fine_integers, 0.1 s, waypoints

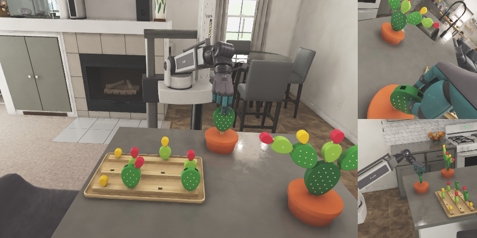R 645 98 167, -1 1 -100, 98 -20 -2, 13, tips 16 32 122, 24 60 122, 6 60 122, -8 29 64, -17 31 57. Base. Camera 1416 -187 507, -89 12 -43, 13 99 2
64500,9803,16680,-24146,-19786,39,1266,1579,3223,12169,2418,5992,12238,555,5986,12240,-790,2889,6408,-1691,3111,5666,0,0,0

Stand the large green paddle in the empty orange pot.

64517,9792,16399,-24060,-19875,53,31,2083,6573,10468,2094,4218,11632,499,4424,11447,-791,2885,6321,-1599,3113,5838,41,-26,1
